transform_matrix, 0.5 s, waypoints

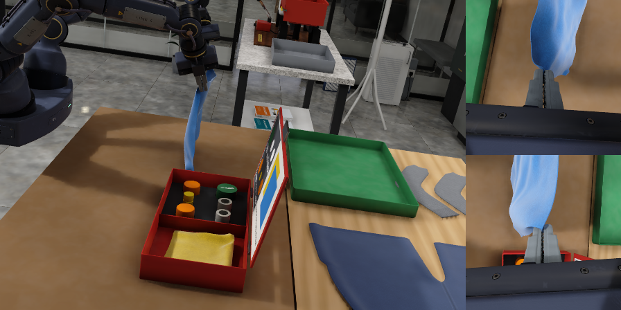R 623 -129 1121, 22 45 -86, 94 13 31, 1. L 609 138 1122, 30 -43 -85, -95 -14 -26, 2. Base. Camera 733 -1647 1573, 0 92 -39, 99 6 13
right matrix: -0.257 0.940 0.225 0.623 0.882 0.134 0.452 -0.129 0.395 0.314 -0.863 1.121; gripper: 0.001
left matrix: 0.007 -0.955 0.297 0.609 -0.894 -0.139 -0.426 0.138 0.448 -0.263 -0.855 1.122; gripper: 0.002
base: 0.000 0.000 0.000

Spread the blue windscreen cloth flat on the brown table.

right matrix: -0.140 0.950 0.279 0.636 0.884 -0.007 0.468 -0.143 0.447 0.312 -0.839 1.150; gripper: 0.000
left matrix: -0.153 -0.953 0.262 0.640 -0.883 0.013 -0.468 0.130 0.443 -0.303 -0.844 1.149; gripper: 0.000
